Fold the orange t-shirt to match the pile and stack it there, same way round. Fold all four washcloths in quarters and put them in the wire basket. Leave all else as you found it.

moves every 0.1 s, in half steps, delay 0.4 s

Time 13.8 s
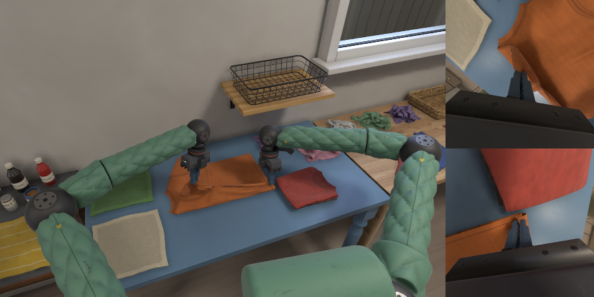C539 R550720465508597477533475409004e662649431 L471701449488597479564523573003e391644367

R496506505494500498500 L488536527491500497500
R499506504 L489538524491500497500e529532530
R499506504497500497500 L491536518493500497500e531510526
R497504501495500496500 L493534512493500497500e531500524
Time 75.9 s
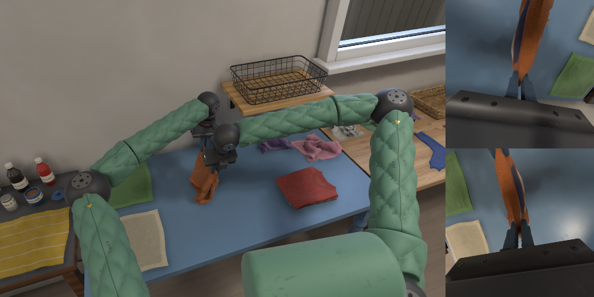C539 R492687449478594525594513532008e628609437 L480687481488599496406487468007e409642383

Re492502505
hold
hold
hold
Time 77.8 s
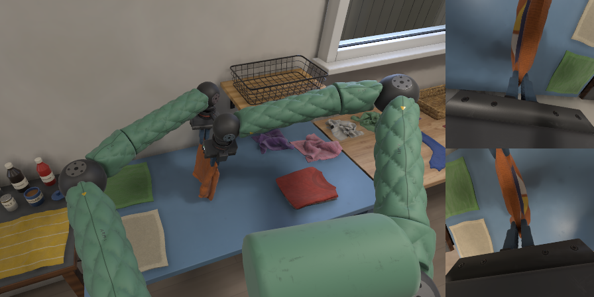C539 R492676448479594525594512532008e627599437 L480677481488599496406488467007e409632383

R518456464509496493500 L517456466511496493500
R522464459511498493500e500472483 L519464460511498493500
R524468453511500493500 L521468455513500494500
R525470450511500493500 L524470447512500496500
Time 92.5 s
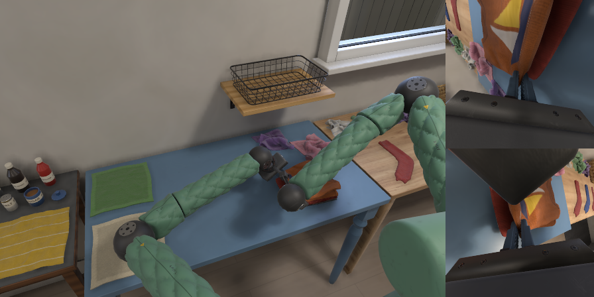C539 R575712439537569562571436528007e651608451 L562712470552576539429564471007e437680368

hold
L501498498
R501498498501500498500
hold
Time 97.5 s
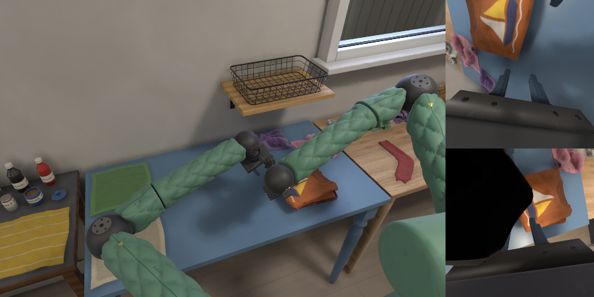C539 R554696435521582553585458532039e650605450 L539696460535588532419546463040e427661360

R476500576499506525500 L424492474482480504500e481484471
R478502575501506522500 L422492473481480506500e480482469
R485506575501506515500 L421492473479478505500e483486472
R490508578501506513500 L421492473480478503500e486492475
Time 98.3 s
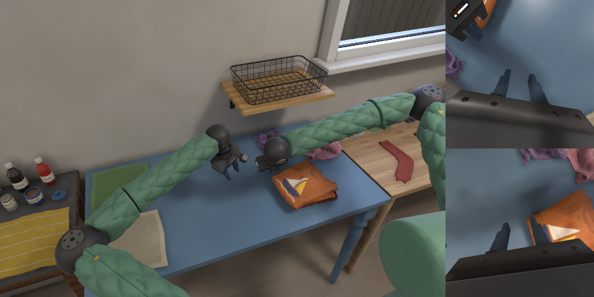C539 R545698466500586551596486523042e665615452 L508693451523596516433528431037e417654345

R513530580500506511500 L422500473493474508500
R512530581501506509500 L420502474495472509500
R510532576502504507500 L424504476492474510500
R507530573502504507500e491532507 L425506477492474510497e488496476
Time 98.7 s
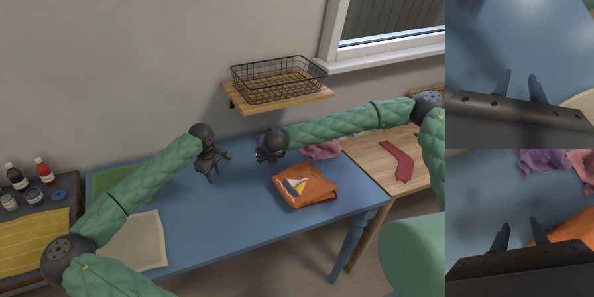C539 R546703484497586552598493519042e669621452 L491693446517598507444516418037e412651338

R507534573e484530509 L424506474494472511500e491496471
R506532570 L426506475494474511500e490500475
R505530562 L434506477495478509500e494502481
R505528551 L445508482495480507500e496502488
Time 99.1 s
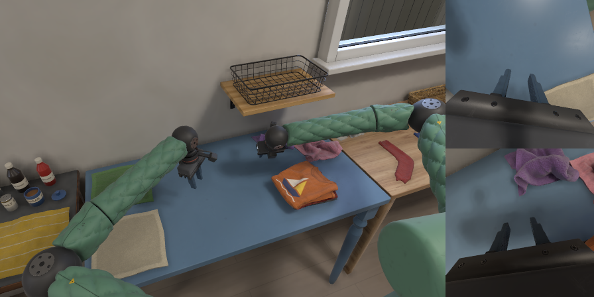C539 R548710501493585552599499515042e672629453 L474694441510599505461508408037e408650329

R506526541 L457506484496484505500
R503512533 L467498490496488505500
R504516518 L478502490497492503500
R504506512 L488500493499494502500
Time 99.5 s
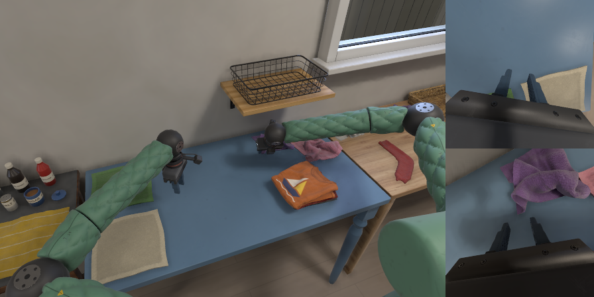C539 R549718516493585552599500514042e670633455 L458697436503600502479502402034e405648320

L495498496
hold
hold
hold
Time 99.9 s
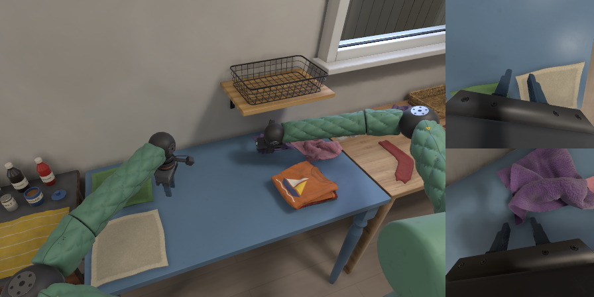C539 R549722522493585552599500514042e669637455 L451698434501600499487500401034e404649317

hold
hold
R503498499 L504496500
R504498500 L506496500
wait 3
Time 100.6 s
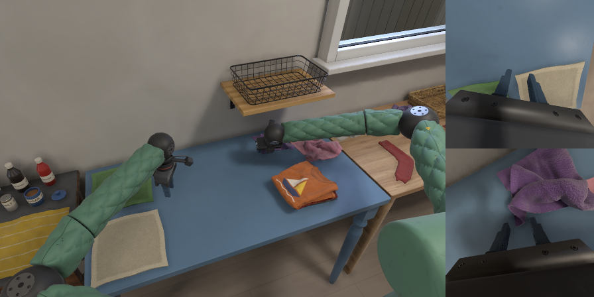C539 R549722522493585552599500514042e669637455 L451698434500600500487500401034e404649316

R501500503500500500497
R502506507
R502512511
R501512513
R503510510
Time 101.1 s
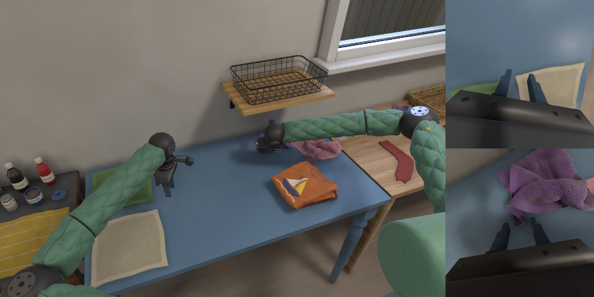C539 R549722523493585552599500514042e669637455 L451698434500600500487500401034e404649317

R502506505
L503496499
R502500501
R502500501
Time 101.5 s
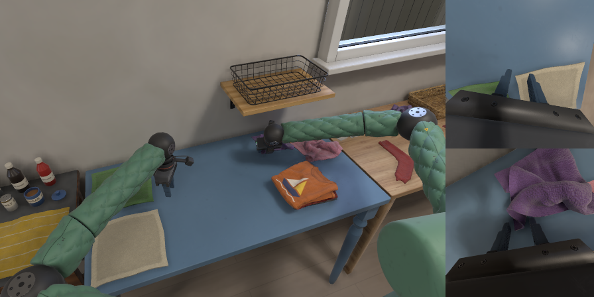C539 R549725525493585552599500514039e668638456 L451698434500600500487500401034e404649317

R502502501
R502500501500500500491
hold
hold
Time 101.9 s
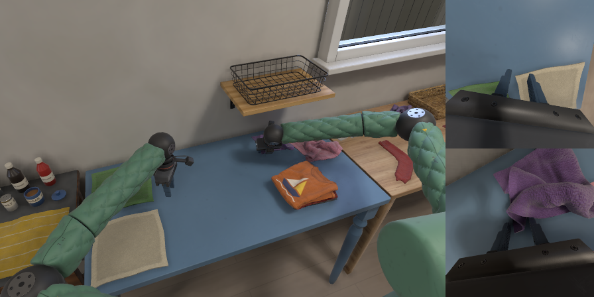C539 R549726526493585552599500514039e667639456 L451698434500600500487500401034e404649317

hold
R501498498499500502490
R502498501499500502490
R502500501
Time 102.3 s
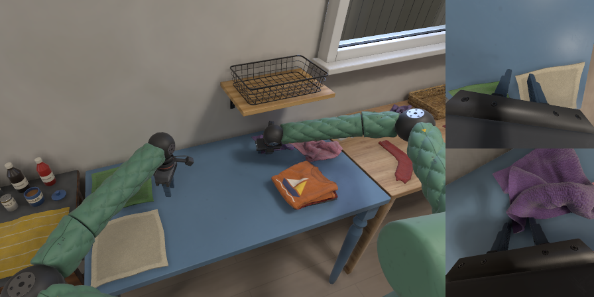C539 R549727526493585552599500514036e667640456 L451698434500600500487500401034e404649317

R502500501
R502502501500500500493
hold
hold
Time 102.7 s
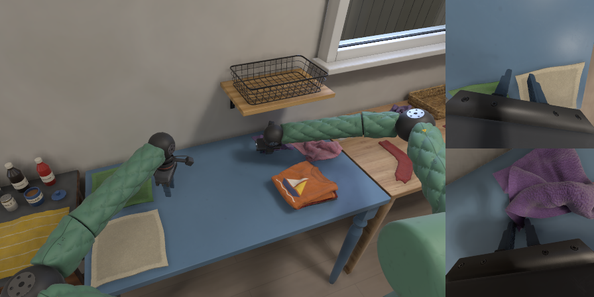C539 R549727526492585552599500514020e667640456 L451698434500600500487500401034e404649317

hold
R501500498502500501494
hold
R500502500
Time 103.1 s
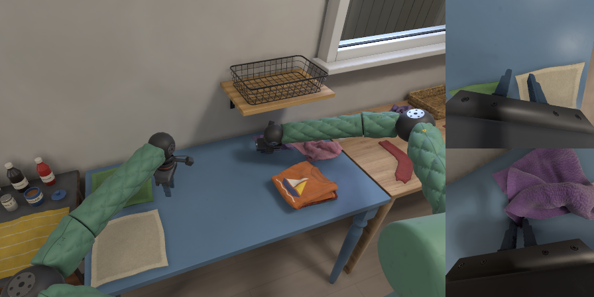C539 R550727527493585552599500514014e667640456 L451698434500600500487500401034e404649317

hold
R501500498500500500495
hold
hold
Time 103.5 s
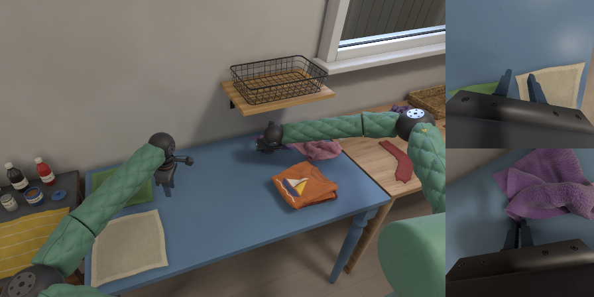C539 R549727527493585553599500514007e667640456 L451698434500600500487500401034e404649317

R500502500
hold
R501500498
hold
hold
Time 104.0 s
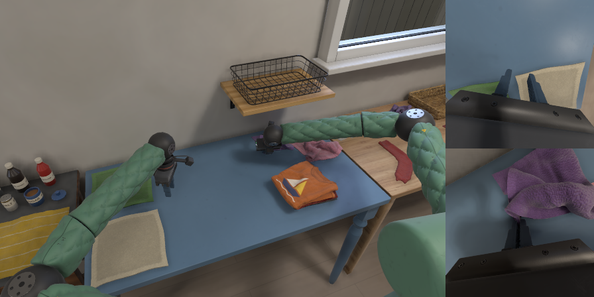C539 R549727527493585553599500513004e667640456 L451698434500600500487500401034e404649317

R500502500
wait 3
R499500497
R496500494499500502500 L500498500
R493498489 L496496499499498502500
R490496481499502502500 L495496496
R484494473500504500500 L495496496500498500500
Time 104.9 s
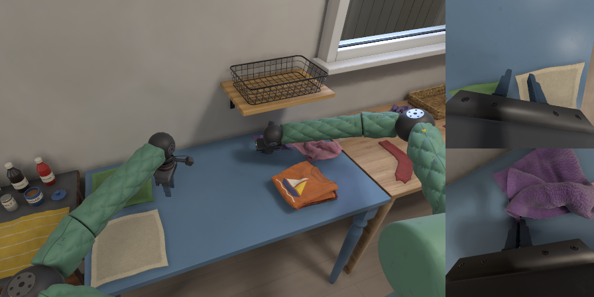C539 R549727527493585553599499513004e667640456 L451698434500600500487500401034e404649317

R481492471500504500500 L493498497500496500500
R478488468500506500500 L491498497500496500500
R475486463498508499500 L489500496500496500500
R471482457497508501500 L486498497500494500500
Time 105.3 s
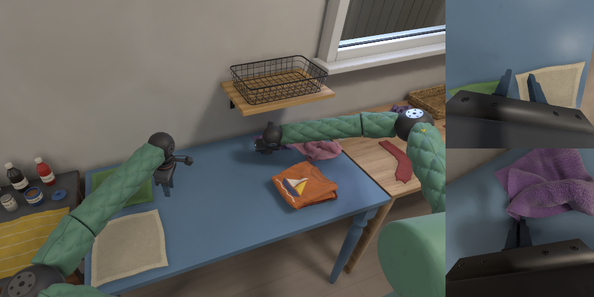C539 R548727525493585553599500513004e666640456 L450698434499600499488499401034e404649316

R468480454497508501500 L486498497500494500500
R469478452497510501500 L486498497502494501500
R465474451496512500500 L484500496502494501500
R465468451496512500500 L482500497500492500500
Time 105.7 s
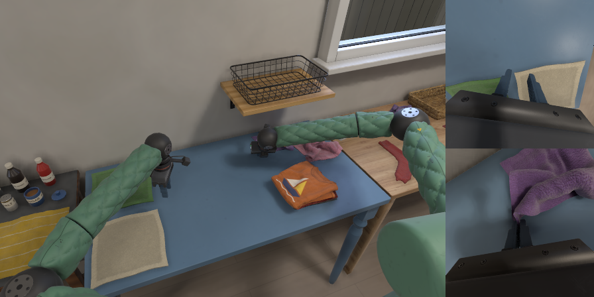C539 R543725518496585553600500508004e662639457 L448698434500600499491499400034e403649315

R466464453496512500500 L482500497500492500500
R468464454496510500500e449486500 L484498496500494500500
R468462454496510500500 L484498496499494502500
R466462453496512500500e466498500 L484498496499494502500e502498507
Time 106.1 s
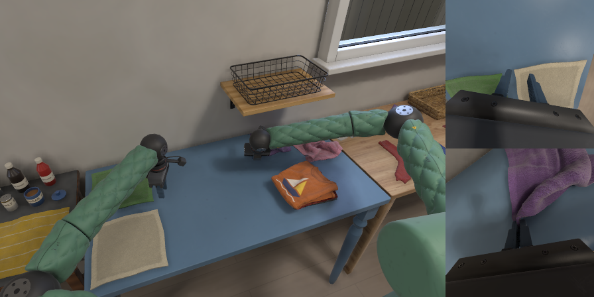C539 R535721508499586551600501501004e656637457 L444699433500600500496500400034e403650313

R466466453496512500500e447498499 L484498496500494500500
R465470455496512500500e441492497 L482498496502494501500
R466474453496512500500 L482502496500492500500
R466478453496512500500 L484500496500492500500
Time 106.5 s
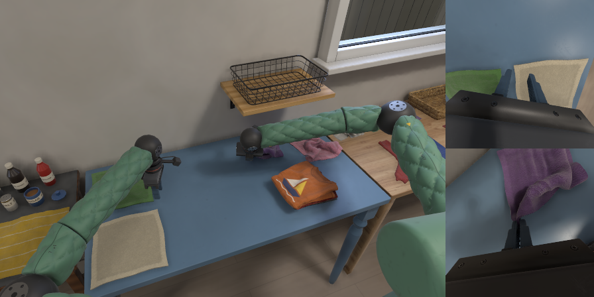C539 R527714499502588548600501493004e648632457 L440700433500600499501499400034e402650312

R466484453496512500500 L484498496500494500500
R464490453494512500500 L484498496499494502500
R465496451493510502500 L484498496499494502500
R461500449495510502500 L484500496502494501500
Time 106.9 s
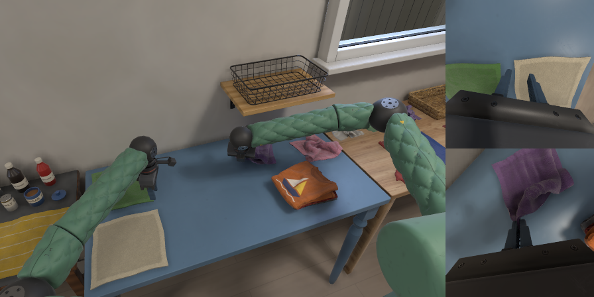C539 R519708489506589545599501485004e640629456 L435700432500600500506500400034e402650310

R461500449495512502500 L482500496502494501500
R460500447495512502500 L482498496500492500500
R462502447493510502500 L484498498500492500500
R461504449493510502500 L484498498500494500500
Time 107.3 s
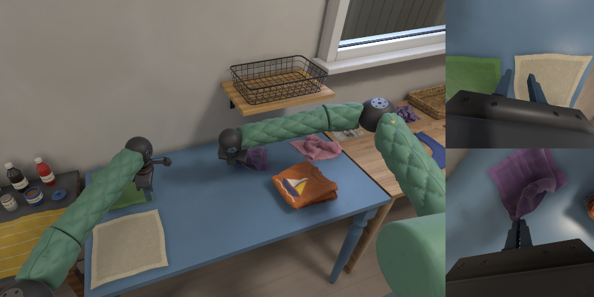C539 R511706479510591540597500477004e630629456 L432701432500600499511499401034e402650309

R461506451492512504500 L484498496500494500500
R462506454494510504500 L484498496500494500500
R464506454495508502500 L484498496500494500500e502502507
R465510457495508502500 L484498496499494502500e502502507
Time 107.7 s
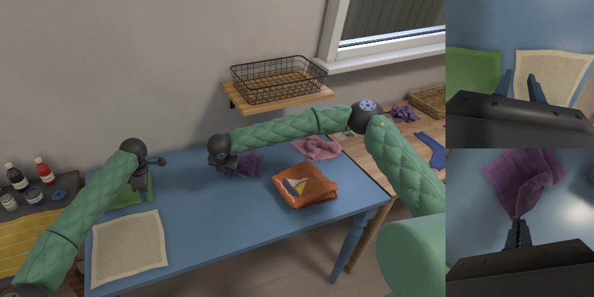C539 R502707468512593536595500469004e621630454 L427701431500600500516500401034e401651307

R463516456492506504500 L484498496499494502500e502504507
R464524459492506505500 L484500496500494500500e502506507
R465524461492506504500 L484500496500494500500
R470526465494504504500 L486498497500494500500
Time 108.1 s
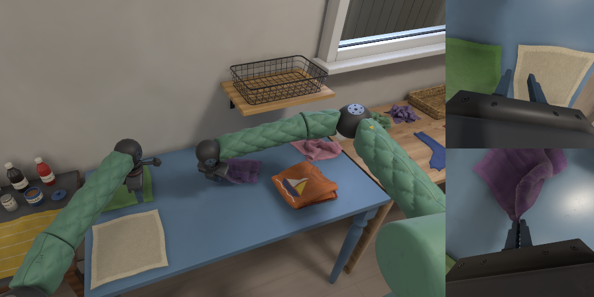C539 R493709458512594531593500462004e611633453 L423702431500600500520500402034e401651306

R471526468494504504500 L488498498502494501500
R476526472494504504500 L489498496502494501500
R477524475495504502500 L491498497
R482520479 L493496497500496500500
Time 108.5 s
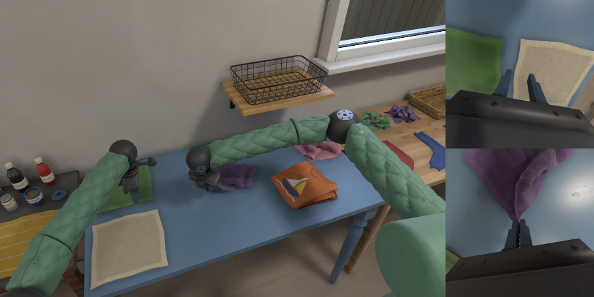C539 R485714449511596525591500458004e603638451 L419703430500600499525499403034e401651305

R487516484497504501500 L494496498
R490512488497502503500 L496498499
R492510488497502503500 L498498499499498502500
R495506492
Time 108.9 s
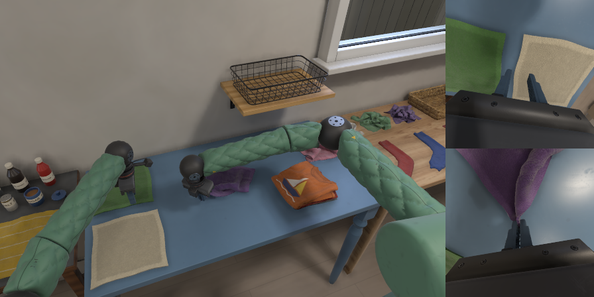C539 R479720443510597520590500456004e597643450 L416703430500600500528500404034e400651304

R498502495
R501500496 L501496498
hold
R503496499
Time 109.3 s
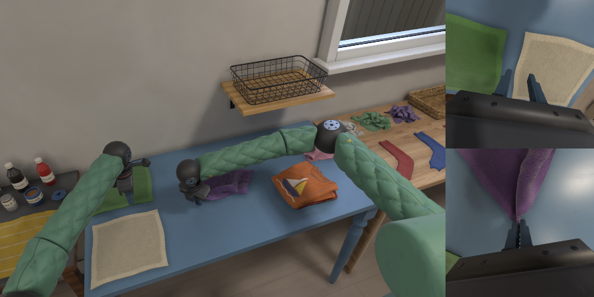C539 R476723441509598518589500455004e595646449 L414703430500600500530500405034e400651304

hold
hold
hold
R501496498500500500510 L504496500
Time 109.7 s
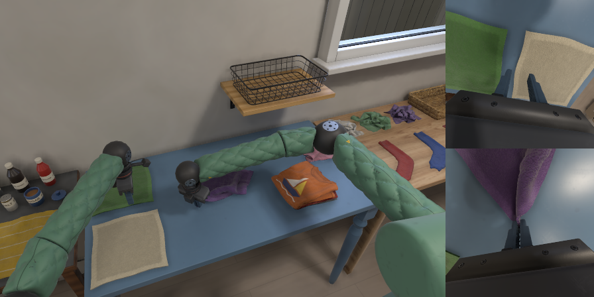C539 R475724440509598518589500455004e594646449 L414703430499600500531500405034e400651304

R501496498500500500519 L504496501501500498500
R501498496 L505496504
R501496496500500500508 L506496507
R498492493 L509496510
R495486490500500500503 L510496512
R494476483 L513498516500502500500
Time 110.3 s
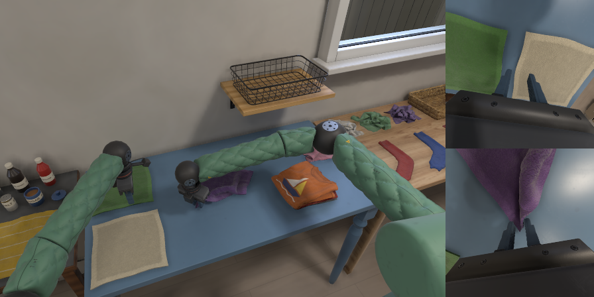C539 R475724440509598518589500455023e594646448 L414703430500600500531500405034e400651304

R491464479500502500500 L516498521
R495460485499506502500 L520498527500504500500
R502462494499510502500 L522500532500506500500
R519464507497518501500e492502499 L530502541500508500500e516502555
